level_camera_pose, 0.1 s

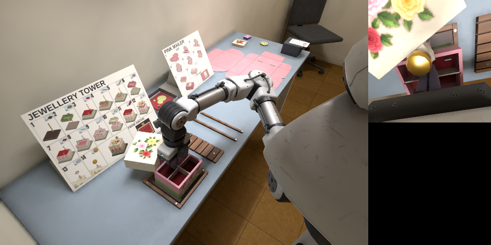R -23 644 467, 1 100 0, 59 0 81, 2. Base. Camera 1525, 1 69 72, 100 -1 0
R494661367501600500559500581002 B500500500

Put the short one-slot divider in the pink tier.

R494661367501600500559500581016
